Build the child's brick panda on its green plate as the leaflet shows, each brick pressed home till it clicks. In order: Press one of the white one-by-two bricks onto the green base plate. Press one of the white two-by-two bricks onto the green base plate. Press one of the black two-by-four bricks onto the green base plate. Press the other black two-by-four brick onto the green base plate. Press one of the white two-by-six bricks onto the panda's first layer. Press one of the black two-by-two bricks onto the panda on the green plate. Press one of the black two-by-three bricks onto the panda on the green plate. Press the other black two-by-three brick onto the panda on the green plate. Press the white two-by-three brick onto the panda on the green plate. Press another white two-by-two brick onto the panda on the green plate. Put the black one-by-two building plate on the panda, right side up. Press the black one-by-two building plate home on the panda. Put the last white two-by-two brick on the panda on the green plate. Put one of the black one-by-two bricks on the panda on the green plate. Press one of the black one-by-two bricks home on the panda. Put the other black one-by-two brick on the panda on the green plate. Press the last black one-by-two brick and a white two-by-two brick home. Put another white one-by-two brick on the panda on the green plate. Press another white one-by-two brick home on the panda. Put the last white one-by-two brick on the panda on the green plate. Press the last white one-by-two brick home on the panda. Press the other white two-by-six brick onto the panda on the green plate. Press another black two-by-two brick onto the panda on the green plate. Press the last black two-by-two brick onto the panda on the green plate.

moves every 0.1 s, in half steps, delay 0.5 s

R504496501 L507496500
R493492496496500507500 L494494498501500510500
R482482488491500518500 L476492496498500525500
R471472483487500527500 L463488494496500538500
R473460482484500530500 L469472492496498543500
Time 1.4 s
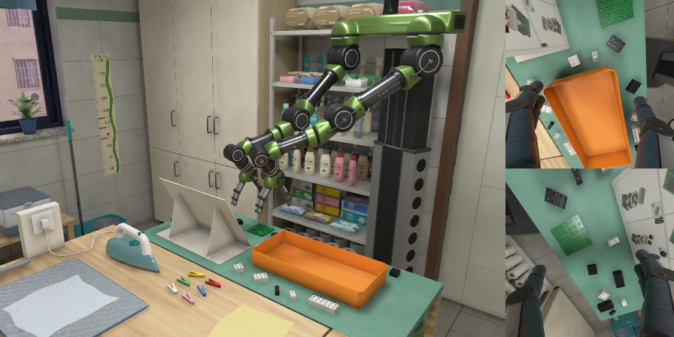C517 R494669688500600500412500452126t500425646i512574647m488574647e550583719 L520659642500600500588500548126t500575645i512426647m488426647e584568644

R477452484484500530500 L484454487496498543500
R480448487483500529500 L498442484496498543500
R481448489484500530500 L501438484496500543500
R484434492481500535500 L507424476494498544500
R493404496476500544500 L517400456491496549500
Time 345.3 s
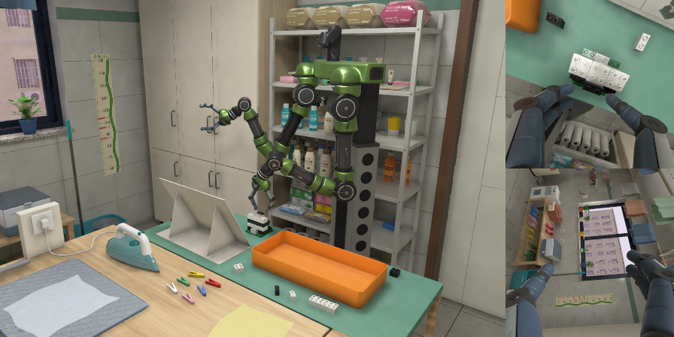C517 R434594798400500501500400500107t500437646i512561647m488561647e533651797 L510681692504600492410507543046t500533645i512470647m488469647e603658690

L503500499t500479497i500519495m500519495
Lt500484496i500518494m500518494
Lt500489497i500514495m500516495
hold
hold
hold
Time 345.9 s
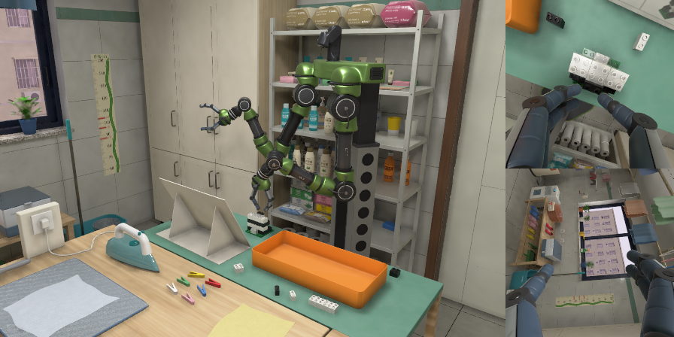C517 R434594798400500501500400500107t500437646i512561647m488561647e533651797 L510680692504600492410508543017t500517645i512483645m488481646e603658690

L501500496503516502500
L501502491509530504500
L501502488513540506500
L501504488513540506500
L501504491509528504500
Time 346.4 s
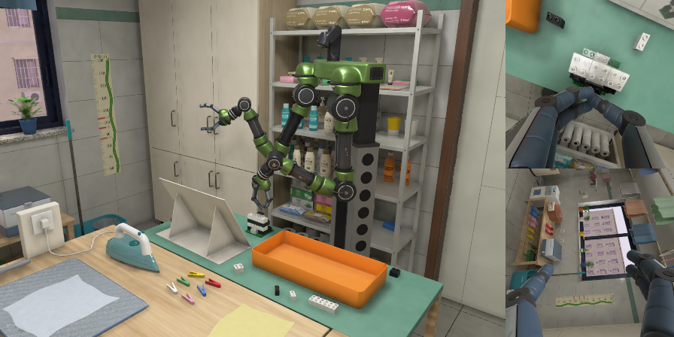C517 R434594798400500501500400500107t500437646i512561647m488561647e533651797 L510681692504600492410508543000t500505643i512497641m488498641e603658690

L501506496
L501504498
L501504498
L499504497
L499506497
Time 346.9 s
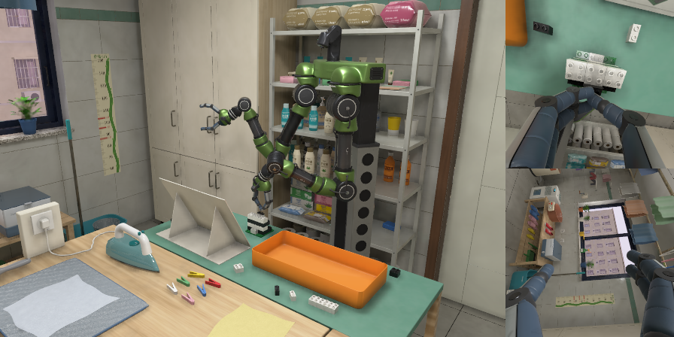C517 R434594798400500501500400500107t500437646i512561647m488561647e533651797 L510681690500600497421502561000t500505643i512497641m488498641e603658690

L499506497
hold
L501506498
L501510498t500495498
L503512499t500492497
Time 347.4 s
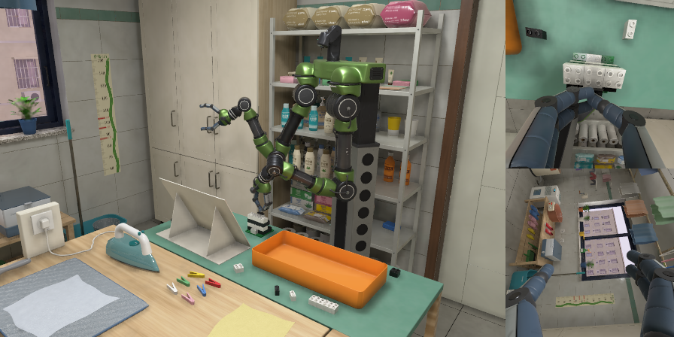C517 R434594798400500501500400500107t500437646i512561647m488561647e533651797 L509682690500600500425500566000t500505643i512497641m488498641e603658691

L502512501t500488496
Lt500486494
Lt500484493
L506504499t500484492m500506497
L506496499t500484491
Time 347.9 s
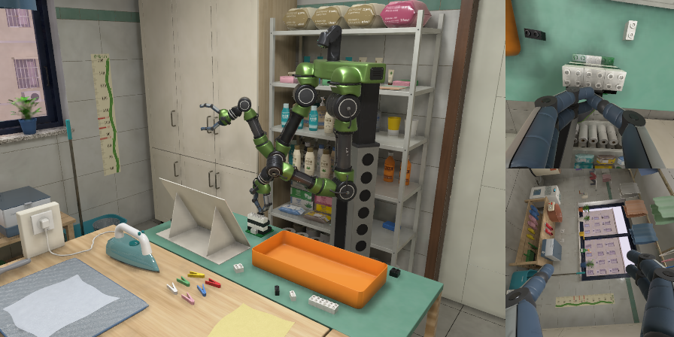C517 R434594798400500501500400500107t500437646i512561647m488561647e533651797 L509683689499600500425500566000t500504642i512497641m488498641e602658691

L509478501t500489493
L510460507t500497497
L519456518t500499499
L524466526t500499499
L522482522
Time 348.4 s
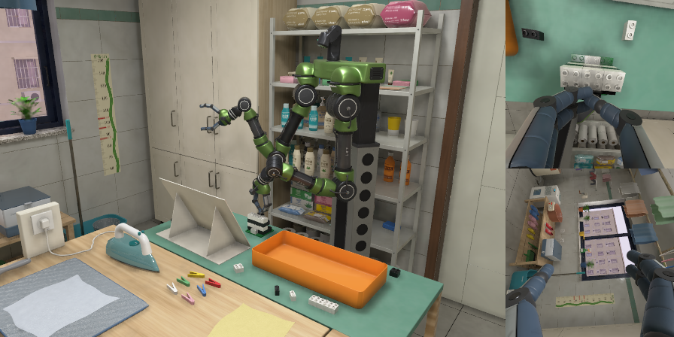C517 R434594798400500501500400500107t500437646i512561647m488561647e533651797 L509684690499600500425500566000t500500642i512495642m488495642e602658691

Lt500497498
hold
hold
L504492469500506500500t500512502i500488505m500488505
L506482434500510500500t500520502i500480505m500480505
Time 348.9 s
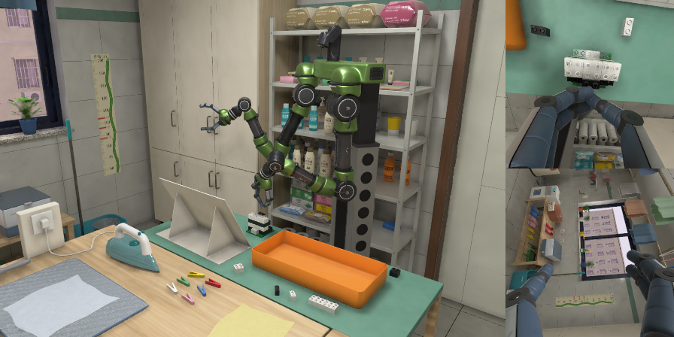C517 R434594798400500501500400500107t500437646i512561647m488561647e533651797 L511677692499600500425500566000t500503643i512497642m488497642e603658691

L506472394500516500500t500525503i500476505m500476505
L505466366499518502500t500528501i500471502m500471502
L503462351493520514500t500524500i500474500m500474500
L500460346486522529500i500481500
L490460346478524536500m500490500
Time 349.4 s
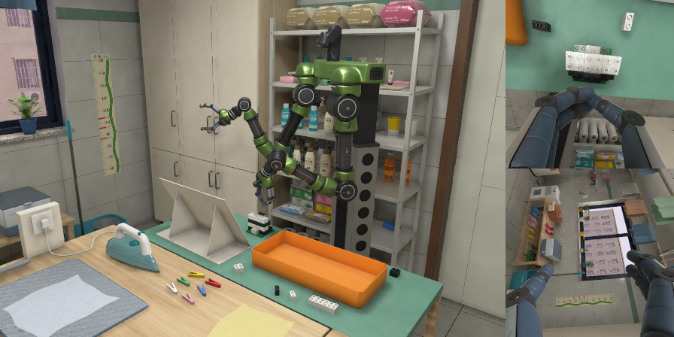C517 R434594798400500501500400500107t500437646i512561647m488561647e533651797 L513676692500600499425500567000t500505643i512497642m488497642e603658691

L480458350471524536500i500496500m500496500
L465460351467522531500
L452460355466520525500
L439460361468520519500
L429460366471520514500
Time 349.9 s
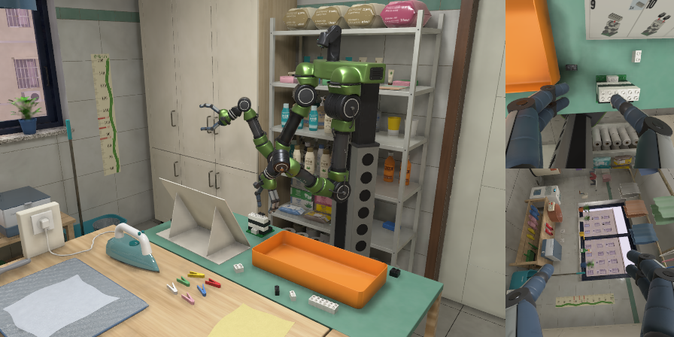C517 R434594798400500501500400500107t500437646i512561647m488561647e533651797 L513669664491600497435497576065t500542645i512460647m488460647e594658689

L419462369473520508500
L417472375478518504500
L426512395486514496500
L441562420496512488500
L462610453508508481500
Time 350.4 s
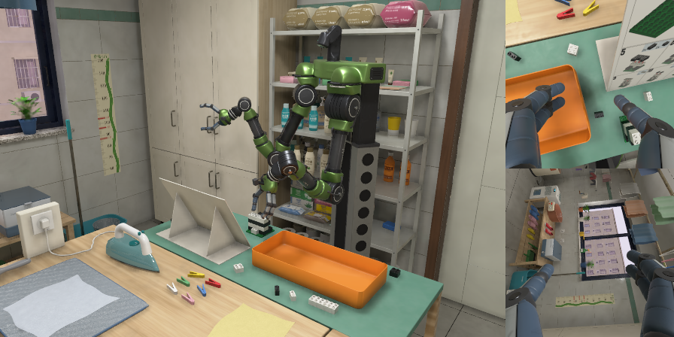C517 R434594798400500501500400500107t500437646i512561647m488561647e533651797 L504660630467592479450502587071t500545645i512456647m488456647e583656677

L480638479518504473500
L493652496525500466500
L497650501529500460500
L497624501531500458500
L497586501528500461500
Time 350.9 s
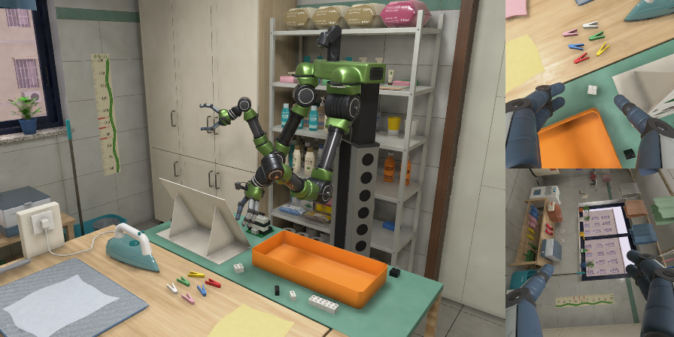C517 R434594798400500501500400500107t500437646i512561647m488561647e533651797 L486662603465590473463513592071t500545645i512456647m488456647e566647657

L502546501521500473500
hold
hold
hold
hold
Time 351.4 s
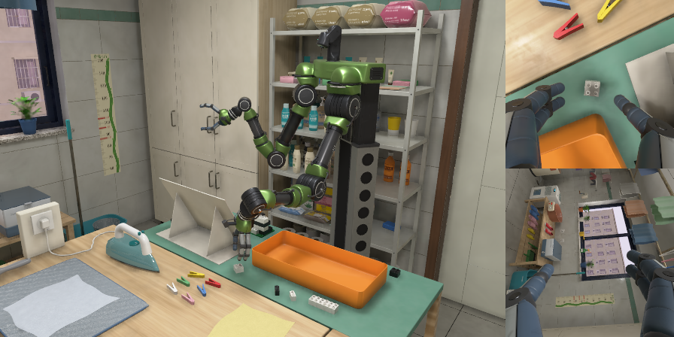C517 R434594798400500501500400500107t500437646i512561647m488561647e533651797 L485692601488599491466504594071t500545645i512456647m488456647e558641651

hold
hold
L501498503
hold
hold
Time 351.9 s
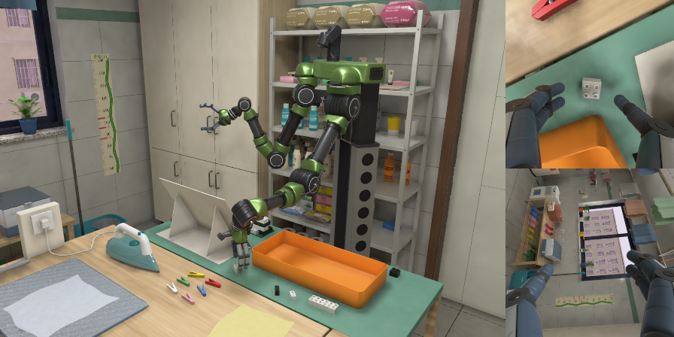C517 R434594798400500501500400500107t500437646i512561647m488561647e533651797 L485698601500600500467500594071t500545645i512456647m488456647e552634646

L498512503t500491500i500508500m500508500
L497526505t500488500i500512500m500512500
L497532505t500488500i500512500m500512500
L499528504t500488500i500512500m500512500
L501516503t500488500i500512500m500512500
Lt500488500i500512500m500512500
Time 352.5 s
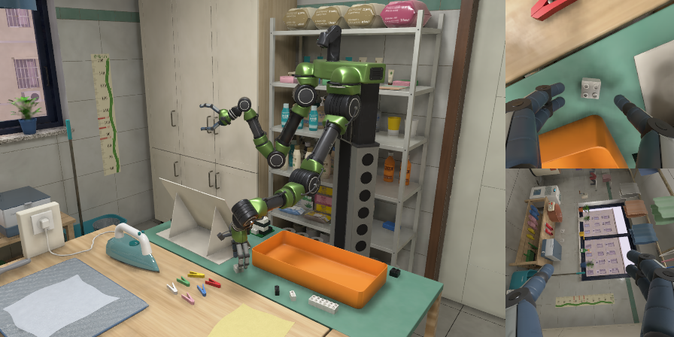C517 R434594798400500501500400500107t500437646i512561647m488561647e533651797 L485698602500600500467500594071t500545645i512456647m488456647e552635646

L502500501t500490500i500512500m500512500
Lt500492498i500507498m500506498
Lt500481492i500515495m500515495
Lt500470484i500523490m500523490
Lt500470484i500524490m500524490
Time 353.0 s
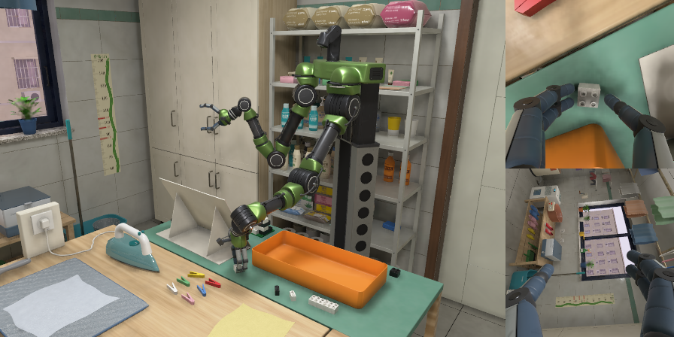C517 R434594798400500501500400500107t500437646i512561647m488561647e533651797 L484704602500600500467500594039t500528645i512472647m488472647e551634645

L502494501497498501500t500470484i500527489m500527489
L503468502493498507500
L506438506487498516500t500471485
L513406516483498525500
L521388526480498530500
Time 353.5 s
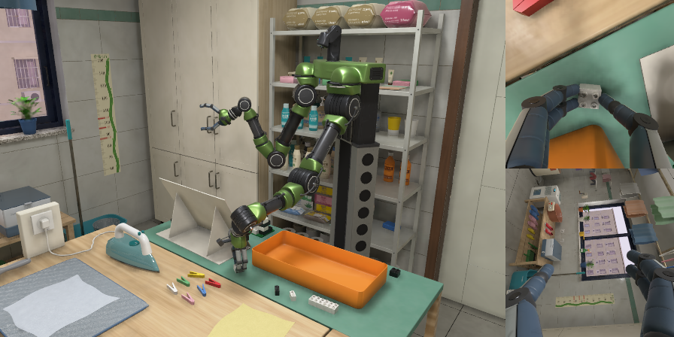C517 R434594798400500501500400500107t500437646i512561647m488561647e533651797 L484704602500600500467500594025t500520644i512478647m488478647e551634645

L530374537479496532500
L537368546481494528500
L548382565490490522500
L559408588500484514500
L567448612507480507500
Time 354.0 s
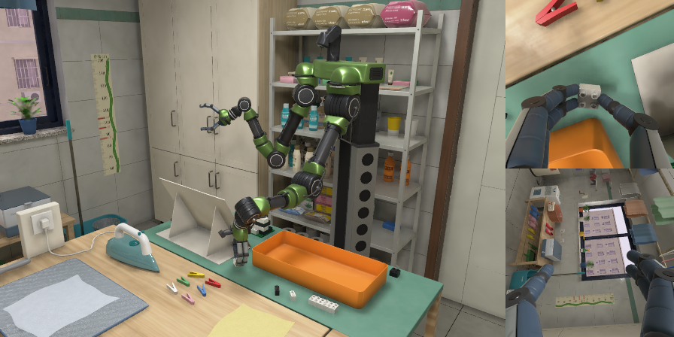C517 R434594798400500501500400500107t500437646i512561647m488561647e533651797 L484695603492599494465503594025t500520644i512478647m488478647e557640651

L569480628514478500500
L563504636520478492500
L553512641526478483500
L539516644526476476500
L527516648526476469500
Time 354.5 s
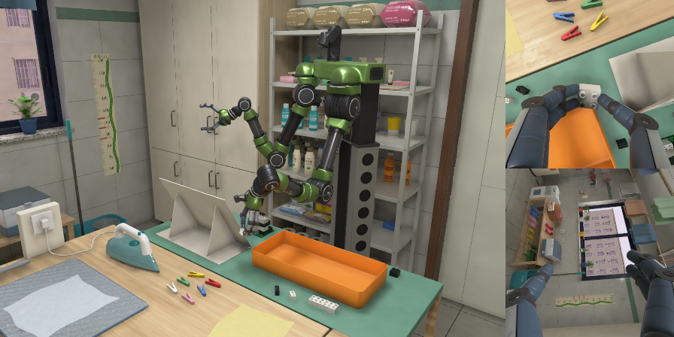C517 R434594798400500501500400500107t500437646i512561647m488561647e533651797 L493669614474595481458507591025t500520644i512478647m488478647e571651664

L514516649522476471500
L504516649516476477500
L499520646509476487500
L495526636503478495500
L495534605503484499500
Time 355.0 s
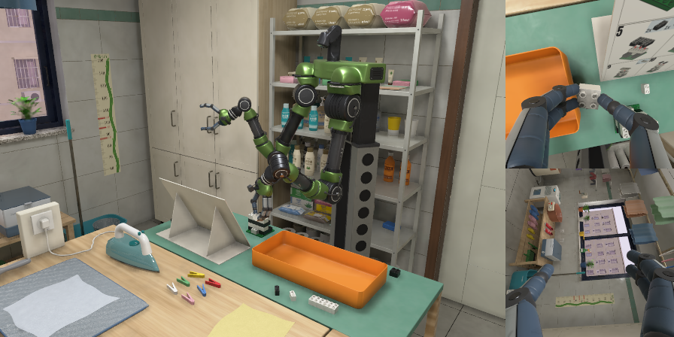C517 R434594798400500501500400500107t500437646i512561647m488561647e533651797 L505668644483598490443498582025t500520644i512478647m488478647e584657680

L497542565502490501500
L499536531
Lt500472486i500528488m500528488
hold
hold
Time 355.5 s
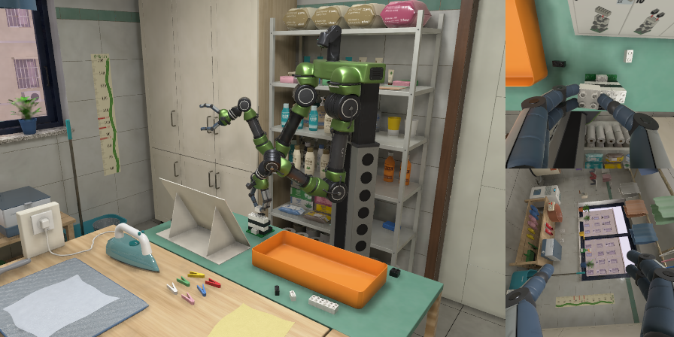C517 R434594798400500501500400500107t500437646i512561647m488561647e533651797 L506673677500600499429500570025t500520644i512478647m488478647e591658688

hold
hold
hold
hold
hold
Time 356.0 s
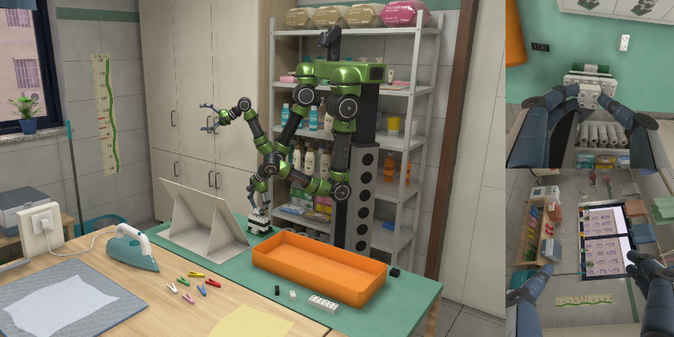C517 R434594798400500501500400500107t500437646i512561647m488561647e533651797 L505679686499600500426500567025t500520644i512478647m488478646e596658690

hold
hold
hold
hold
hold
L498500499498498496500
L494500498493498493500
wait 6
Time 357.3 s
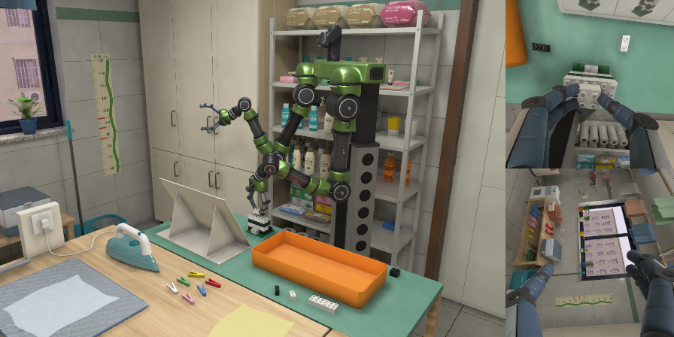C517 R434594798400500501500400500107t500437646i512561647m488561647e533651797 L505679685501600498425502566025t500520644i512478647m488478646e595658689

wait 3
L501504498498502499500
L502510501
L502514501t500472487i500528487
L503512502
L503510499
L503510499
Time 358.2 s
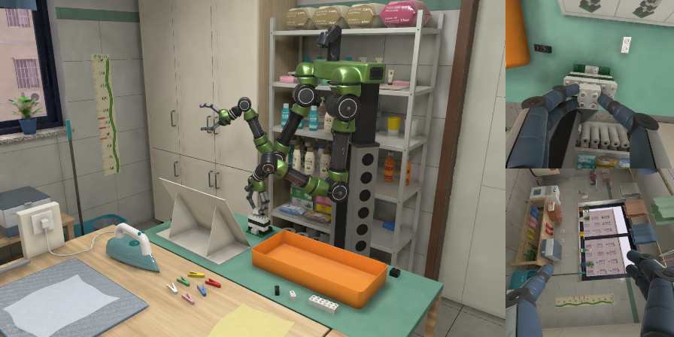C517 R434594798400500501500400500107t500437646i512561647m488561647e533651797 L504679685503600497425504566025t500520644i512478647m488478646e594658689

L503512499
L503516499
L503520499
L503526499
Lt500470485i500526490m500526490
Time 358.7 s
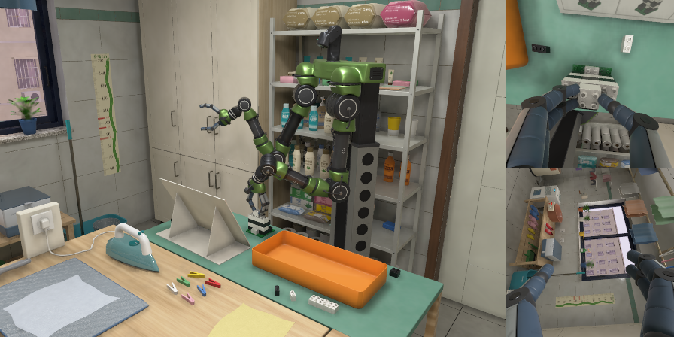C517 R434594798400500501500400500107t500437646i512561647m488561647e533651797 L504682685503600496426505567025t500520644i512478646m488478646e595658689

hold
L503518499
L504514501
hold
L504514501
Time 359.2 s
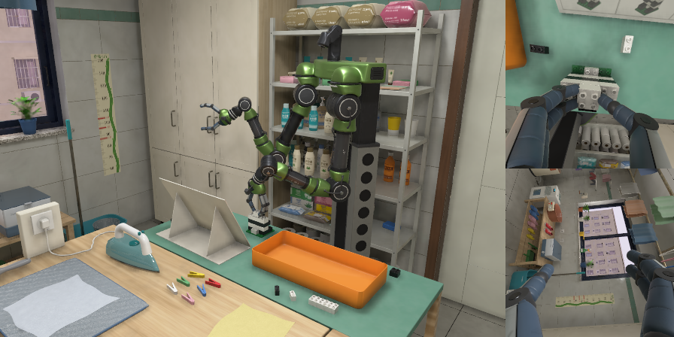C517 R434594798400500501500400500107t500437646i512561647m488561647e533651797 L504683685502600496426504567025t500519644i512478646m488478646e595658689

hold
hold
L503516499
L501518498
L501524498
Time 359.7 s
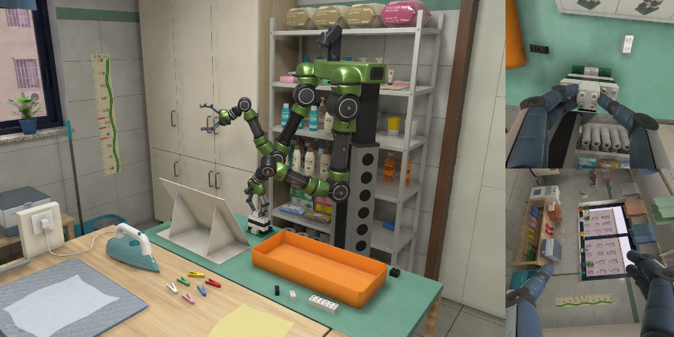C517 R434594798400500501500400500107t500437646i512561647m488561647e533651797 L504683685503600496426505567025t500519643i512477646m488477646e595658689

L503530499
L503530499502500501500
L504530498505500503500
hold
L504528498
L503528499496502495500
L502528501492502490500
hold
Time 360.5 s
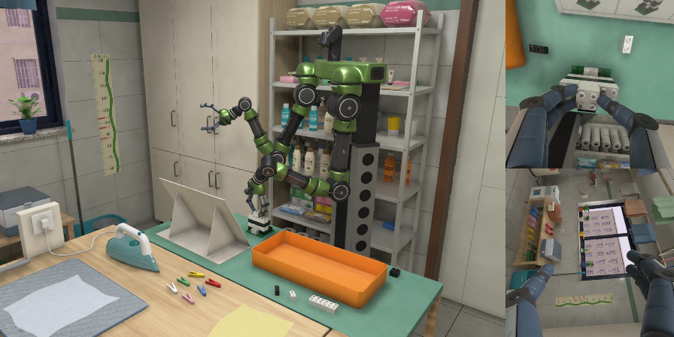C517 R434594798400500501500400500107t500437646i512561647m488561647e533651797 L504683686502600496426504567024t500518643i512476646m488476646e595658690

L503526499
L504522498503500499500
L504516498503500502500
L504514498503500502500
L504510498
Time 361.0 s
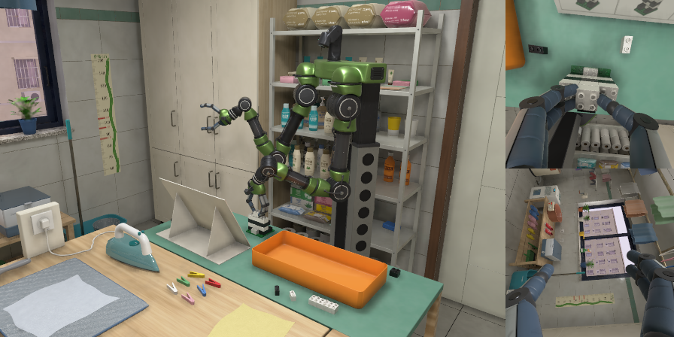C517 R434594798400500501500400500107t500437646i512561647m488561647e533651797 L504683686502600495426506567024t500517642i512476646m488476646e595658689

hold
hold
hold
L504502498t500485494i500515496m500515496
L503498499t500499500i500500501m500500501
